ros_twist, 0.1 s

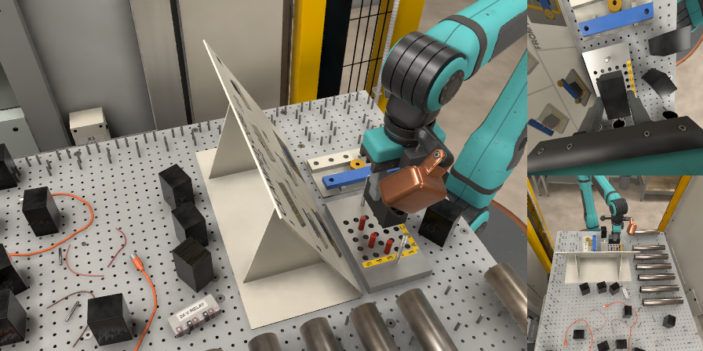R 390 43 136, 0 0 -100, -96 27 0, 42. Base. Camera 857 377 726, -38 -58 -72, -83 55 0

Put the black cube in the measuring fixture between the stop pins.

twist: {linear: {x: 0.002, y: -0.003, z: -0.013}, angular: {x: 0.00, y: 0.00, z: 0.00}}
gripper: {position: 0.032}
cmd_vel: {linear: {x: 0.000, y: 0.000}, angular: {z: 0.00}}
